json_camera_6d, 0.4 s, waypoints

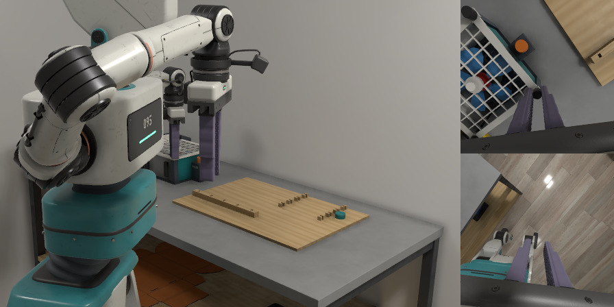R -36 31 1103, -2 96 28, -22 27 -94, 26. L -186 2 2050, -1 96 28, 27 27 -92, 17. Base. Camera 1521, 2 -96 -27
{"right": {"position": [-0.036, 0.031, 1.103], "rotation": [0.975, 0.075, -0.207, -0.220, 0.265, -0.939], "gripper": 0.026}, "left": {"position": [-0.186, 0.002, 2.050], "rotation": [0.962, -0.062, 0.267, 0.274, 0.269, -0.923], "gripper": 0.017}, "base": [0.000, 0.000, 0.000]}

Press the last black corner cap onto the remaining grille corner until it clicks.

{"right": {"position": [-0.035, 0.030, 1.105], "rotation": [0.974, 0.081, -0.212, -0.226, 0.266, -0.937], "gripper": 0.026}, "left": {"position": [-0.185, 0.000, 2.049], "rotation": [0.960, -0.061, 0.274, 0.281, 0.268, -0.922], "gripper": 0.027}, "base": [0.000, 0.000, 0.000]}
